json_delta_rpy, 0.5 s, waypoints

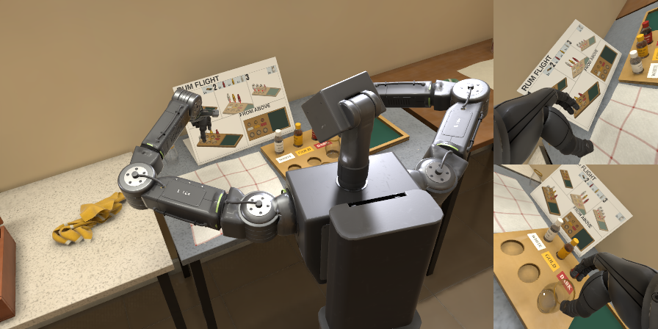R 546 -142 121, 0 0 -100, 86 50 0, 42, tips 13 12 104, 20 66 105, 5 67 105, -9 36 47, -18 35 42. L 555 297 203, -1 -1 -100, -97 24 1, 55, tips 13 -6 104, 20 -73 105, 5 -73 105, -8 -34 55, -18 -33 50. Base. Camera -596 297 991, 77 -8 -64, -18 -98 -9

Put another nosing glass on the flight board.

{"right": {"position": {"x": -26.6, "y": -55.7, "z": 81.3}, "rotation": {"roll": 0.1, "pitch": 0.1, "yaw": 0.0}, "grip": 0.67, "thumb": {"thumb_x": 0.0, "thumb_y": -5.9, "thumb_z": 0.0}, "index": {"index_x": 0.0, "index_y": 6.6, "index_z": 0.0}, "middle": {"middle_x": 0.0, "middle_y": 5.6, "middle_z": 0.0}, "ring": {"ring_x": 0.1, "ring_y": -1.1, "ring_z": 6.4}, "little": {"little_x": -0.1, "little_y": -2.1, "little_z": 5.3}}, "left": {"position": {"x": 89.7, "y": 97.3, "z": -11.7}, "rotation": {"roll": 0.4, "pitch": -0.6, "yaw": 9.9}, "thumb": {"thumb_x": 0.0, "thumb_y": 0.3, "thumb_z": 0.0}, "index": {"index_x": 0.0, "index_y": 0.3, "index_z": 0.0}, "middle": {"middle_x": 0.0, "middle_y": -0.2, "middle_z": 0.0}, "ring": {"ring_x": 0.0, "ring_y": 0.0, "ring_z": 0.1}, "little": {"little_x": 0.1, "little_y": -0.2, "little_z": -0.5}}}
